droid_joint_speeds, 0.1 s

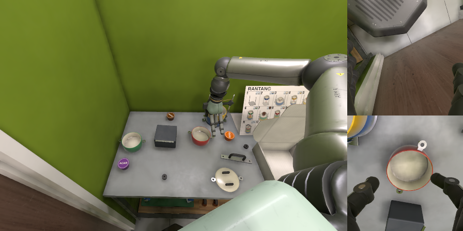R joints 102 61 -116 93 -74 4 -47, 517 -426 970, 1 0 -100, -98 20 -1, 70, tips 0 -45 145, 23 98 133, 0 42 146, -23 102 129. L joints -42 5 -9 126 0 -97 -46, 163 197 755, -22 0 -98, -56 82 12, 126, tips 0 76 145, 23 -74 147, 0 -74 147, -23 -74 147. Torso joints 814. Base. Head -24 46. Camera 127 -34 1542, 63 -28 -72, -41 -91 0

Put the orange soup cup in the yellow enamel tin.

[0.00, 0.00, 0.00, -0.01, 0.00, 0.00, 0.00, 0.44, 0.000, 0.000, 0.000, 0.000, 0.000, 0.000, 0.000, 0.000, 0.000, 0.000, 0.000, 0.000, 0.00, -0.01, 0.01, 0.00, 0.00, 0.00, -0.01, 0.00, 0.000, 0.000, 0.000, 0.000, 0.000, 0.000, 0.000, 0.000, 0.000, 0.000, 0.000, 0.000, 0.000, 0.000, 0.000, 0.00, 0.00, 0.00]
